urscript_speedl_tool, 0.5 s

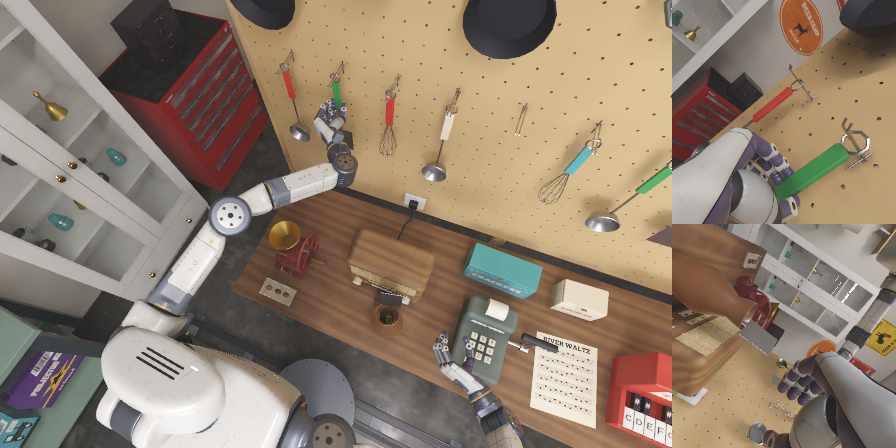R 229 1041 131, 17 15 97, -98 0 17, 44, tips 15 17 124, 21 76 125, 4 76 125, -13 76 122, -28 79 109. L -72 766 759, 41 0 91, 91 0 -41, 17, tips 15 -30 124, 21 -62 126, 4 -62 126, -12 -56 122, -28 -58 109. Camera 1392, -9 90 43, 100 10 0

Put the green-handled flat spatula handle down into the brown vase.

speedl(in_tool([0.000, 0.000, 0.000, 0.00, 0.00, 0.00]), a=5) # right
rq_move(138) # right
set_thumb([0.000, 0.000, 0.000]) # right
set_index([0.000, 0.000, 0.000]) # right
set_middle([0.000, 0.000, 0.000]) # right
set_ring([0.000, 0.000, 0.000]) # right
set_little([0.000, 0.000, 0.000]) # right
speedl(in_tool([0.003, -0.001, -0.005, 0.00, 0.00, 0.00]), a=5) # left
rq_move(249) # left
set_thumb([0.000, 0.000, 0.000]) # left
set_index([0.000, 0.000, 0.000]) # left
set_middle([0.000, 0.000, 0.000]) # left
set_ring([0.000, 0.000, 0.000]) # left
set_little([0.000, 0.000, 0.000]) # left
